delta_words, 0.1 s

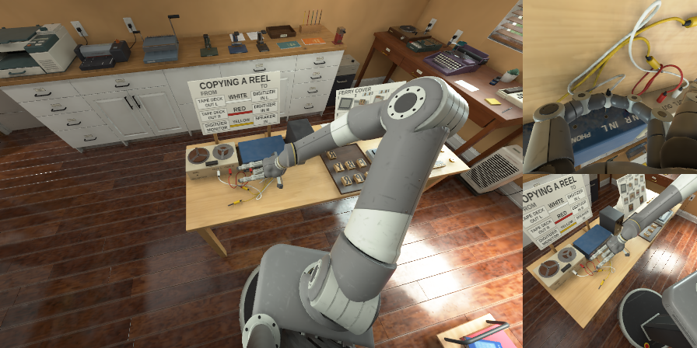R 6 771 524, -43 87 24, -89 -37 -25, 6, tips 0 -18 158, 30 126 156, 0 11 160, -30 126 155. Camera 811, 0 82 57, 100 0 0

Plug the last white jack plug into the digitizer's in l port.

R left 2 down 1 away 9 tipnear 1 ccw 1 close 6t500517489i500500500m500473481r500500500
